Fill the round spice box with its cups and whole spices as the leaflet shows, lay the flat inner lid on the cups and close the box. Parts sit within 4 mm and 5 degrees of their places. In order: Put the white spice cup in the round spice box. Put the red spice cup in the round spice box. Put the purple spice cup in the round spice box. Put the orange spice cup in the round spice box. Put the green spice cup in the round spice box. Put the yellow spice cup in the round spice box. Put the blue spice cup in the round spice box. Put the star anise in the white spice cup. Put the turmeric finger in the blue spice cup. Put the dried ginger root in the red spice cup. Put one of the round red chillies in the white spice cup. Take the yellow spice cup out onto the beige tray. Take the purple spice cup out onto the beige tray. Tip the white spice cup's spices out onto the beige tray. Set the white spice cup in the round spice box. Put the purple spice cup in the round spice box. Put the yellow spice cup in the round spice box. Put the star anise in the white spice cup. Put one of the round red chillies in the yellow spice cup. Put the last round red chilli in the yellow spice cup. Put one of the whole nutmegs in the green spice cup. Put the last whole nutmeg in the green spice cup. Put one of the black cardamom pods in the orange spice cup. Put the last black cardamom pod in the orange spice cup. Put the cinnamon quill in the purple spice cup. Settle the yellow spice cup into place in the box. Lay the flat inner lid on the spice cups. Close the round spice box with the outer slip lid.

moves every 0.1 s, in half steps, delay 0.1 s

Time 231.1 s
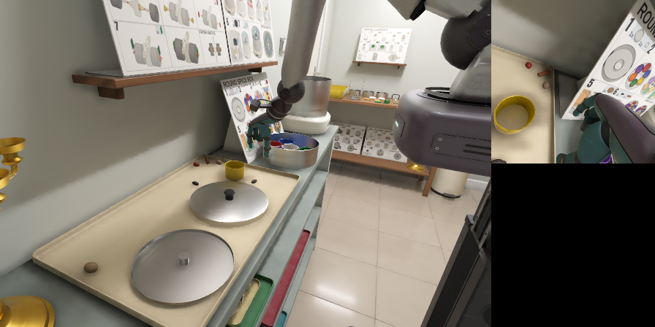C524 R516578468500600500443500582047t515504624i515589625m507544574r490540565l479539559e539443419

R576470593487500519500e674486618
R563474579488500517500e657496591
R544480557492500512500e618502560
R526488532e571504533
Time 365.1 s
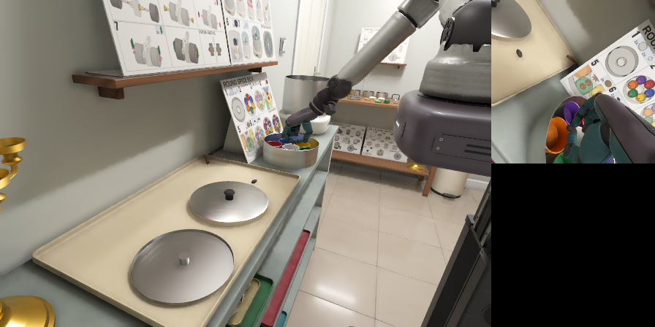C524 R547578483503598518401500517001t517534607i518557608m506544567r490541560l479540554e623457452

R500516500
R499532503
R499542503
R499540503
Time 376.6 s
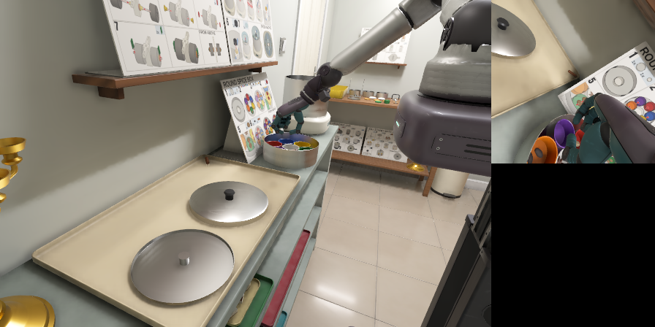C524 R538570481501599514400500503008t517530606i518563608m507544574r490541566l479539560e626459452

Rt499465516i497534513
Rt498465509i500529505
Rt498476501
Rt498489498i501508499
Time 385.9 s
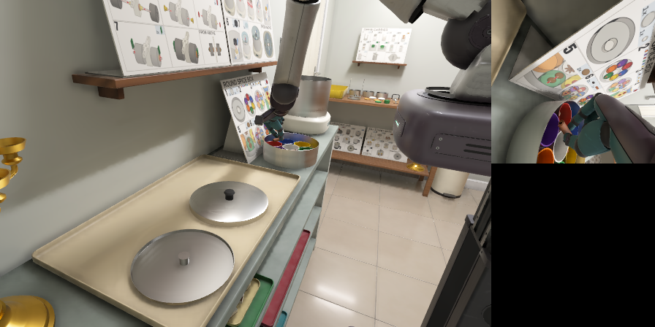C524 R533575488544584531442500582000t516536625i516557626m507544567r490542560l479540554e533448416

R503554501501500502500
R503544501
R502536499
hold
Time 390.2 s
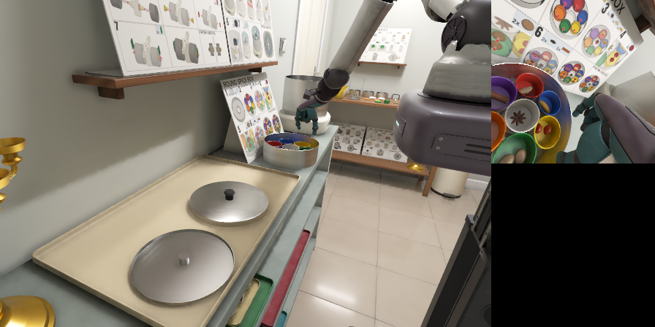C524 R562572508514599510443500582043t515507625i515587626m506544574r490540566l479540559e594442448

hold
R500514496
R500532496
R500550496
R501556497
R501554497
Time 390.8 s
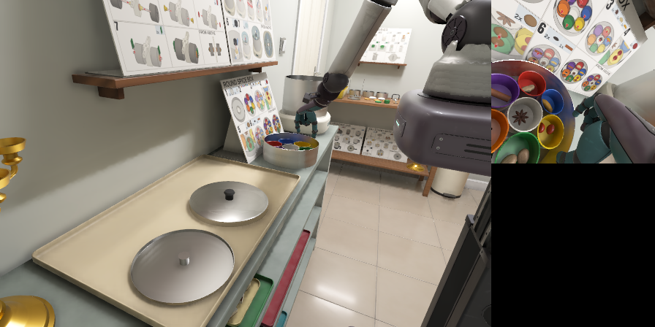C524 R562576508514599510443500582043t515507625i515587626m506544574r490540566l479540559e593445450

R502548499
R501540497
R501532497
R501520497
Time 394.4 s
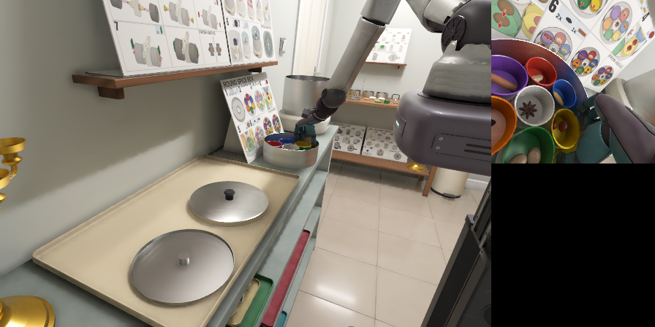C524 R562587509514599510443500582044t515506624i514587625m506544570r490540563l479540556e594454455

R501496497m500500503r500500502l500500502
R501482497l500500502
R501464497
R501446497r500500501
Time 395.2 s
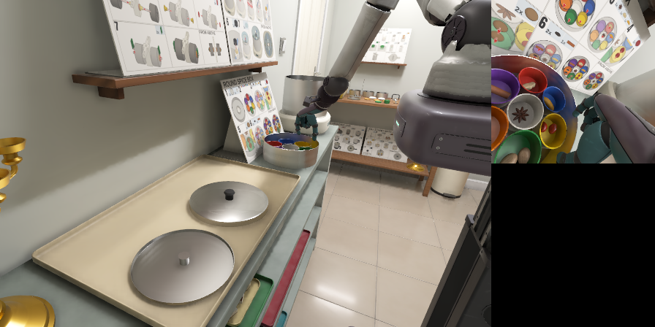C524 R562576509514599510443500582044t515507624i515587625m506543574r490540566l479540559e594446451

R501448497
R501464497
hold
hold
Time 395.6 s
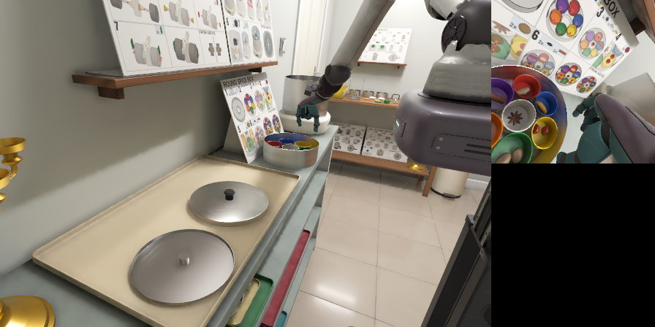C524 R562568509514599510443500582044t515507624i515587625m506543574r490540566l479540559e594439446

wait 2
Ri500501500m500500501
Rt500496501i502506501m500501512
Rt500489501i505510501m499513534
Rt500484499i506516499m499544548
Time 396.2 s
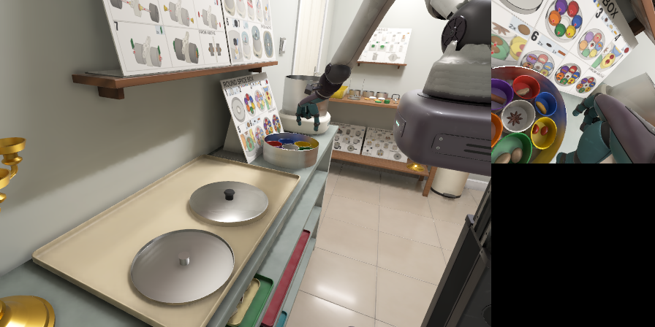C524 R562568509514599510443500582048t515504625i516591626m506543581r490540566l479540559e594439446

Rt500486497i506511498m500558538
Rt500491498i504508498m501550517
Rm501527502
hold
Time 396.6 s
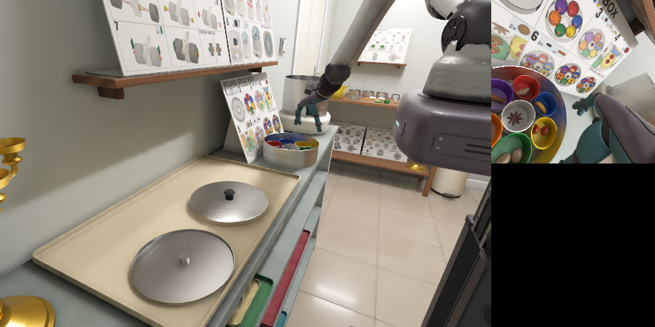C524 R562568509514599510443500582096t515489623i523603625m506601626r490540566l479540559e594439446

hold
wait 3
R487500473t500517502i500488501m500488500
R473502446
R455506413499500503500t500515501i500488500m500488500e461482483
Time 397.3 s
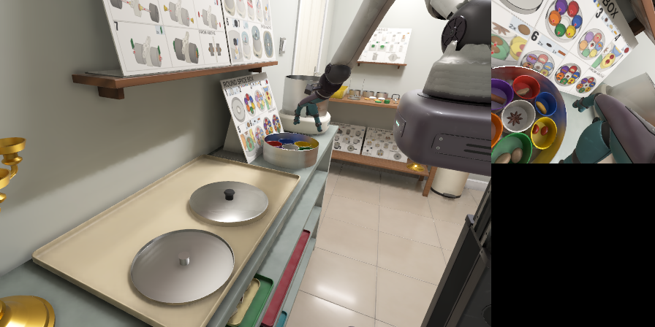C524 R562568508514599510443500582096t515490624i523603625m506604625r490540566l479540559e594439446

R443508392499500503500t500510500i500490500m500488500e452482478
R437508379497500503500t500511500i500488500m500488500e444482473
R433508375t500513500i500488500m501488500e434484471
R435508374497500503500t500511500i500489500m501488500e429486471
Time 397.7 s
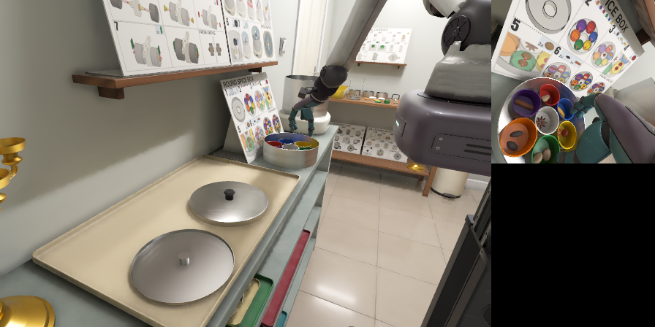C524 R553569493512599509443500582063t515509625i523586626m506587625r490540566l479540559e586436442

R435508374t500509500i500490500m500489500e427490470
R435510374497500503500t501507499i500495500m500495499r500500499
R434510372t500502500i500496500m500496500r500501500
R432510373497500503500t501510498i500494499m500494499r500500499
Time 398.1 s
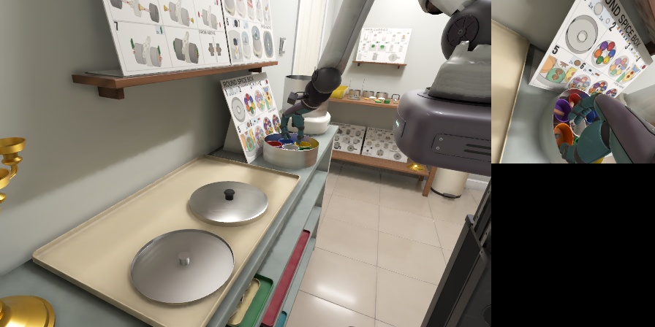C524 R542571472511599508443500582038t515521625i523574626m506574625r490540566l479540559e574434438

R432510373497500503500t502521494i499487497m499488497r500500497l500500498
R434510372t500499500i501500500m500500501r500500501l500499500
R435510374496500502500i501504501m500504501r500500501e423512458
R435508374497498503500
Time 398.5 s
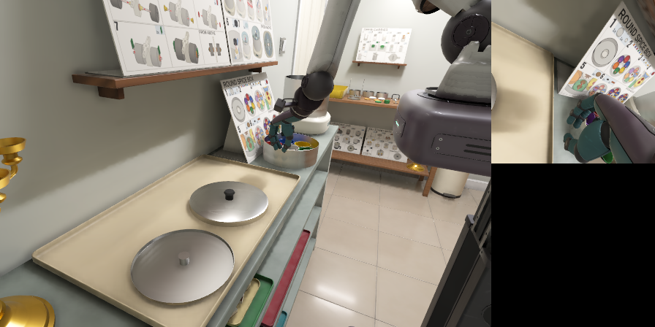C524 R530572452509599507443500582015t516536621i523565624m506566623r490540564l478539558e561435432

R433508375
R433510375497500503500
R433510375497500503500t500499500
R433510375497500503500e429524442
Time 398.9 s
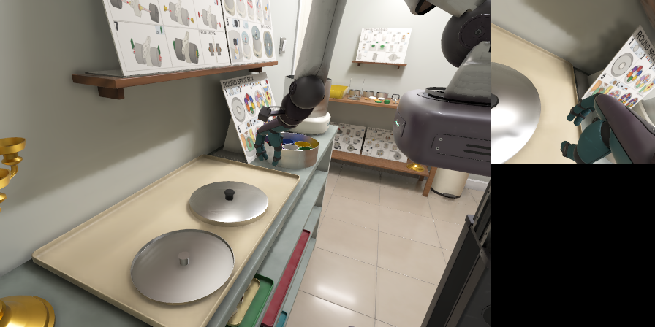C524 R519574432507600505442500582034t515522624i524572625m506572625r490540566l478539559e548437424

R435510374497500503500e434526443
R435510374497500503500e437528441
R435510374497500503500e440530437
R433510375497500503500
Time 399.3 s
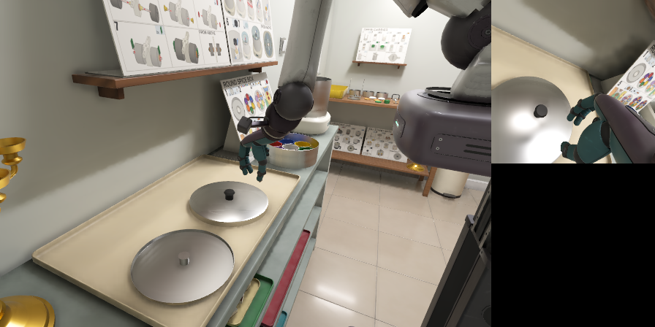C524 R507576411505600504443500582035t515522624i524572625m506572625r490540566l478539559e537441414

R434508376497500503500
R434508376497500503500
R436508376497500503500
R434510376497500503500
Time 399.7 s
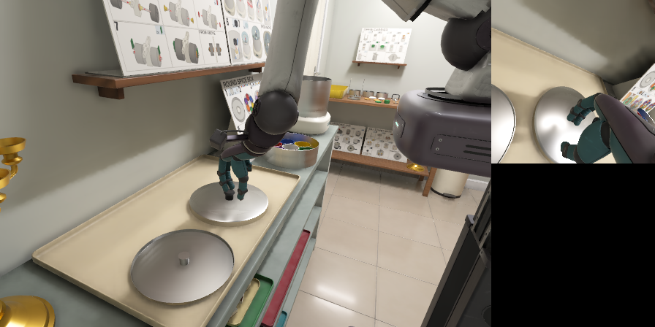C524 R496577391503600503443500582035t515522624i524572625m506572625r490540566l478539559e528447403

R435510374497500503500e457548436
R434510376497500503500e462548436
R437508379497500503500
R445506395
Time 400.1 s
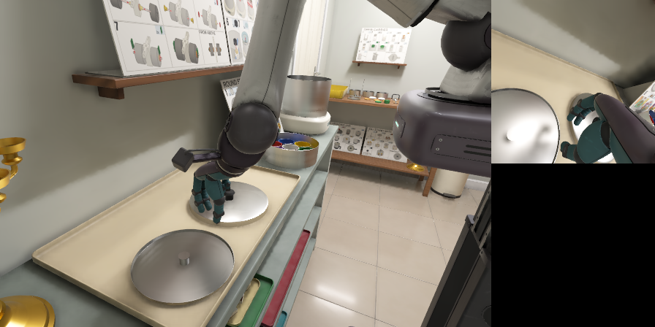C524 R484579370502600501443500582035t515522624i524572625m506572625r490540566l478539559e521454392

R456506415497498503500
R473502446
hold
hold
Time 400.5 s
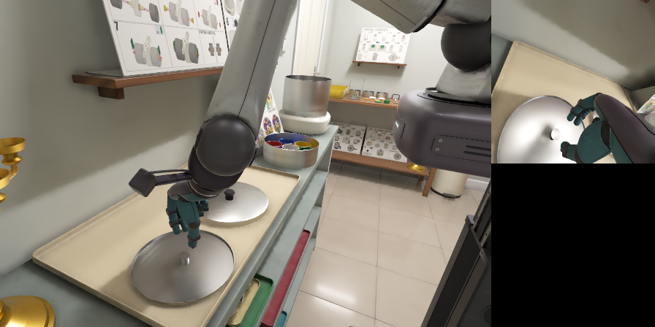C524 R476581355500600500442500582035t515522624i524572625m506572625r490540566l478539559e517460383

hold
hold
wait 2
R504500505
hold
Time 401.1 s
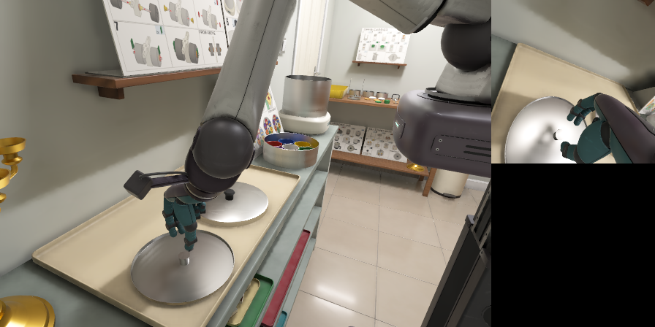C524 R475581354500600500442500582035t515522624i524572625m506572625r490540566l478539559e517460383

hold
hold
hold
R501520502
R499540503
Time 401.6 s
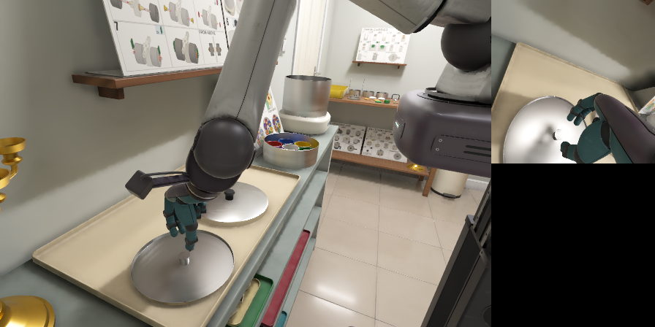C524 R475581354500600500442500582035t515522624i524572625m506572625r490540566l478539559e517460383

R499554503
R499552503500502500500
R503542501
R503534501
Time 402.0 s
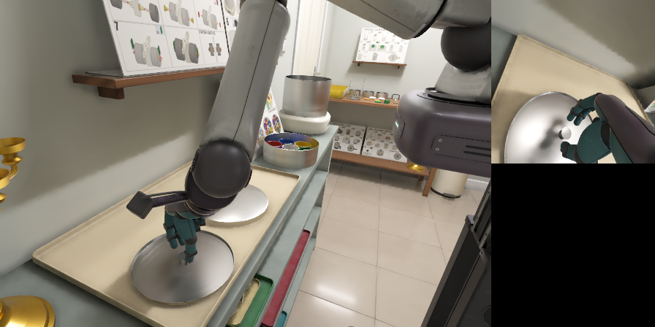C524 R475589355500600500443500582035t515522624i524572625m506572625r490540566l478539559e515466382

R503520501
hold
hold
hold
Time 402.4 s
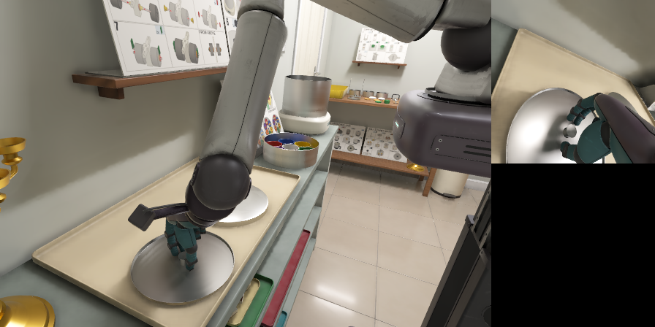C524 R475593355500600500443500582035t515522624i524572625m506572625r490540566l478539559e513469380

Rt500506500i500494500m500494500
Rt500512500i500488500m500488500
Ri500487500m500488500
Rt500510500i500494500
Rt500498500i500495500m500498500
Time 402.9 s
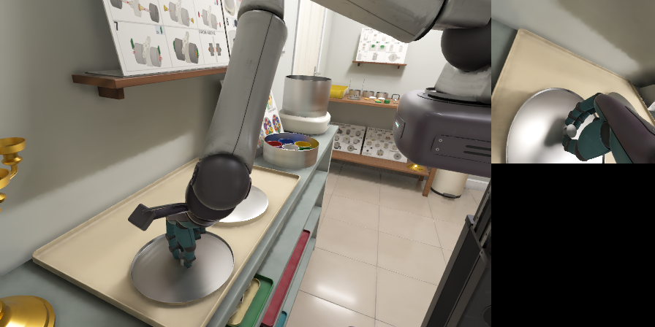C524 R475593355500600500443500582015t515531625i524561626m506562626r490540566l478539559e513469380

Rt501507497i499496498m500497498r500500499l501501500
Rt502515495i498492497m500493497r500500497l501501498
Rt502523492i498491496m499490495
R503496503t502521493r500500497l501500497
R506482508t502521493i498490497r500500497
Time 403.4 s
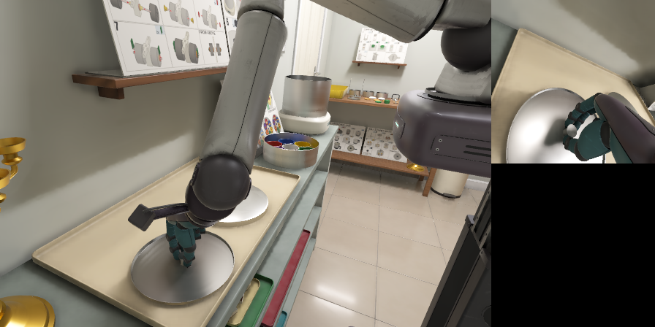C524 R475593355500600500443500582012t515533624i524559625m506560625r490540563l479540557e513469380

R514466520t502520493m500490496l500500498
R528456546500502500500i498489496r500500497l500500498
R545456574500504500500
R560460600500508500500r500501497l500501498
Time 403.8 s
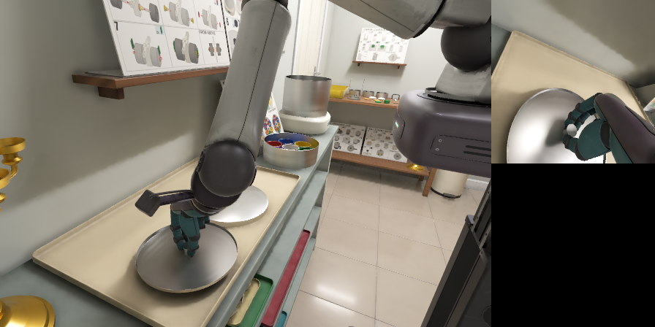C524 R477588359500600500443500582012t515533624i524559625m506560625r490540560l479539555e515465383

R567464612500508500500
R574468618500508500500r500501498l500501498e538448577
R575472619500508500500e542450575
R578476620500508500500r500501498l500501498
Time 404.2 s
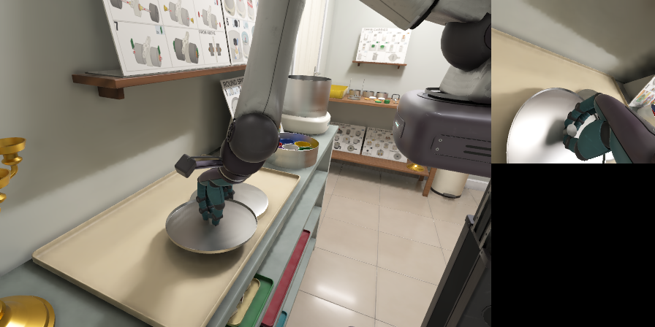C524 R488582377500600500447500585011t515533624i525559625m506560625r490541558l479541553e520455393

R580478620500508500500
R582480619500508500500
R583482618500508500500r499502499
R585484617500508500500e557466571
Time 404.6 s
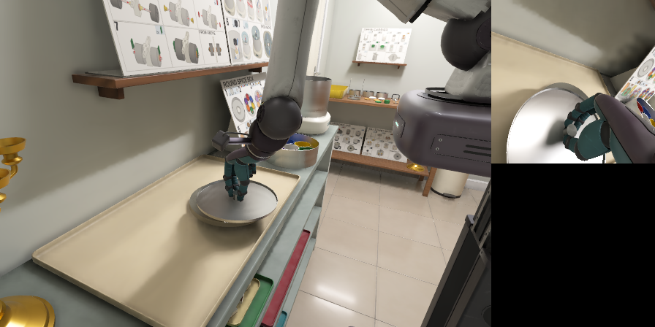C524 R500579396500600500450500587011t515533624i525559625m506560625r490542556l478541551e528448405

R585484617499508498500e561470571
R587484616499508498500e566472571
R587484616500508500500
R587486616502508499500
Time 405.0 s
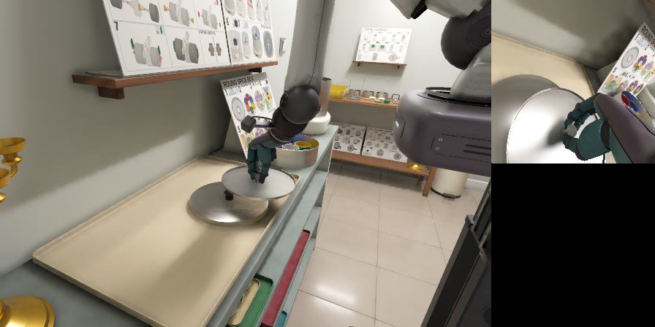C524 R514577415500600500454501589011t515533624i525559625m506560625r490543556l478542551e538442416

R586484614502508499500
R586484614500508500500
R586482614500508500500
R586482614500508500500e597476552
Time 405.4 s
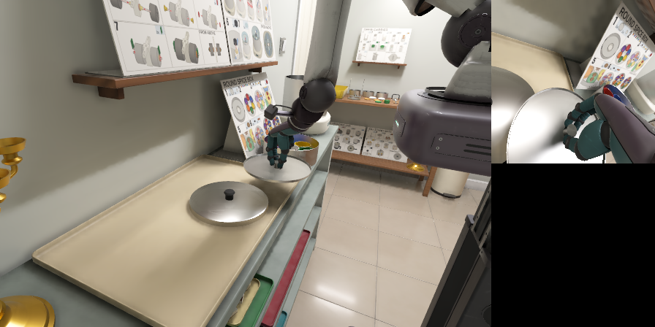C524 R528575434500600500458500591011t515533624i525559625m506560625r490543556l478542551e550438426

R586480614500508500500e600476544
R586480614500508500500
R583480612501508502500
R572482599501508502500
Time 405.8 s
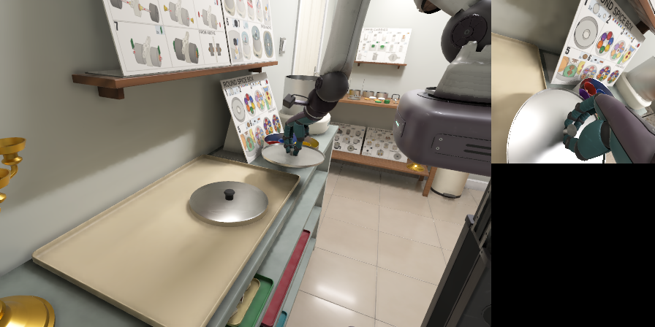C524 R542572453500600500462501593011t515533624i525559625m506560625r490543556l478542551e566434434

R559484579
R538490549502504499500
R519494522
hold
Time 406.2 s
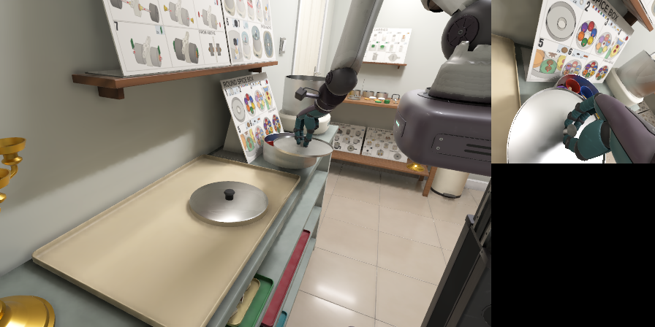C524 R551570465500600500465500594011t515533624i525559625m506560625r490543556l478542551e577432436

hold
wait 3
R500498496
hold
hold
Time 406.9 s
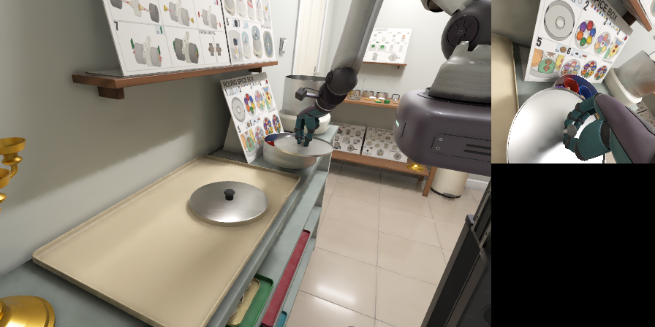C524 R551570465500600500466500594011t515533624i525559625m506560625r490543556l478542551e577432436

hold
hold
R499498522498500501500
R494498549
R491498579
